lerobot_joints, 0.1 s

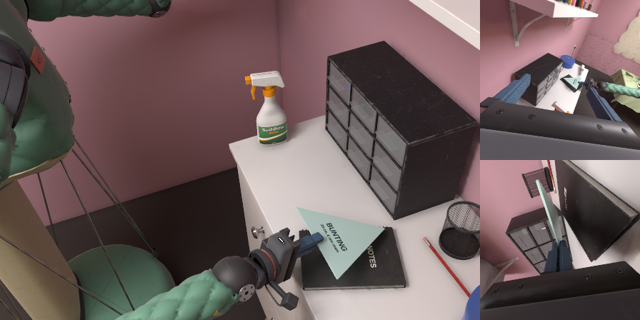R joints -41 60 21 121 49 -7 103, 607 -549 74, 93 27 -24, -25 0 -97, 2. L joints 57 31 -33 124 -104 65 8, 680 -20 479, 34 -88 -33, -93 -37 4, 110. Torso joints 725. Camera 341 -1100 902, 16 71 -69, 94 -32 -10
{"right_j1.pos": -40.8, "right_j2.pos": 59.7, "right_j3.pos": 21.5, "right_j4.pos": 121.3, "right_j5.pos": 49.2, "right_j6.pos": -6.7, "right_j7.pos": 103.3, "right_grip.pos": 2, "left_j1.pos": 57.4, "left_j2.pos": 30.6, "left_j3.pos": -33.3, "left_j4.pos": 124.5, "left_j5.pos": -104.1, "left_j6.pos": 65.3, "left_j7.pos": 8.1, "left_grip.pos": 100, "t1.pos": 725.3}

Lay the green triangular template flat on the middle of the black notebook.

{"right_j1.pos": -41.5, "right_j2.pos": 62.7, "right_j3.pos": 21.2, "right_j4.pos": 118.4, "right_j5.pos": 51.2, "right_j6.pos": -4.8, "right_j7.pos": 103.6, "right_grip.pos": 0, "left_j1.pos": 57.4, "left_j2.pos": 30.7, "left_j3.pos": -33.2, "left_j4.pos": 124.5, "left_j5.pos": -104.0, "left_j6.pos": 65.4, "left_j7.pos": 8.1, "left_grip.pos": 100, "t1.pos": 725.1}
